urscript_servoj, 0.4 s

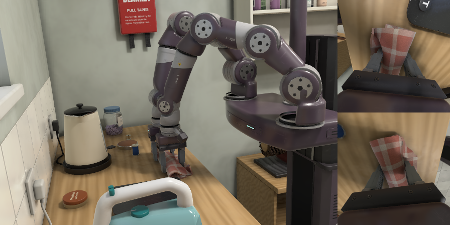R joints -4 27 35 103 0 16 -87, 390 -165 18, -1 0 -100, -100 -2 1, 56. L joints -36 40 21 95 0 24 -52, 385 -51 18, 0 0 -100, 100 3 0, 56. Torso joints 783. Base. Camera 624 969 478, -22 -94 -25, -97 24 -7
servoj([-0.0744, 0.4644, 0.6082, 1.8024, -0.0003, 0.2763, -1.5173]) # right
rq_move(104) # right
servoj([-0.6357, 0.7039, 0.3619, 1.6526, 0.0004, 0.4166, -0.9098]) # left
rq_move(104) # left
set_torso([0.783])
set_base([0.000, 0.000, 0.0000])

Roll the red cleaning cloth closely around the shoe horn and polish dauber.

servoj([-0.0742, 0.4690, 0.6039, 1.7941, 0.0003, 0.2834, -1.5174]) # right
servoj([-0.6288, 0.7094, 0.3591, 1.6440, 0.0000, 0.4209, -0.9157]) # left
set_base([0.000, 0.000, 0.0001])
